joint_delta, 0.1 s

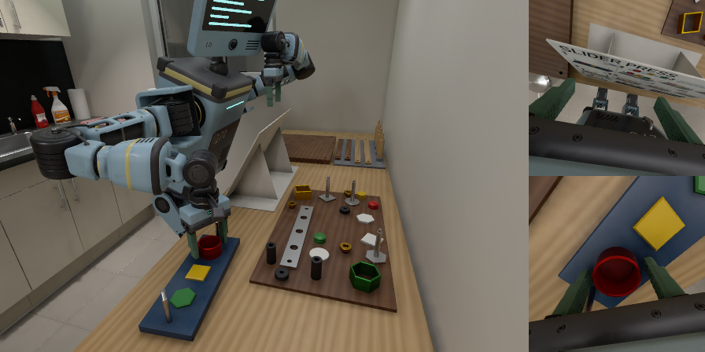R joints 119 109 -105 128 -97 84 -130, 272 -500 44, -1 0 -100, -50 -87 0, 74. L joints 134 24 -67 122 123 -105 106, 289 76 312, 0 0 -100, 0 -100 0, 110. Torso joints 432. Base. Camera 583 -1018 478, -28 88 -39, 96 29 -3

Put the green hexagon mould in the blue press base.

R501500504501503504500500
